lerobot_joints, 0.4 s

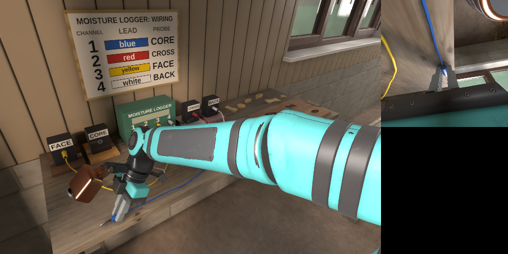R joints -29 -8 125 33 65 -100, 429 326 15, -20 46 -87, -92 -40 0, 13. Camera -3 241 540, 83 -23 -51, -25 -97 2
{"j1.pos": -28.6, "j2.pos": -8.5, "j3.pos": 125.0, "j4.pos": 33.2, "j5.pos": 64.8, "j6.pos": -100.0, "grip.pos": 12}

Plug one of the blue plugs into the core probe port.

{"j1.pos": -28.4, "j2.pos": -9.9, "j3.pos": 122.7, "j4.pos": 32.6, "j5.pos": 64.7, "j6.pos": -92.4, "grip.pos": 0}
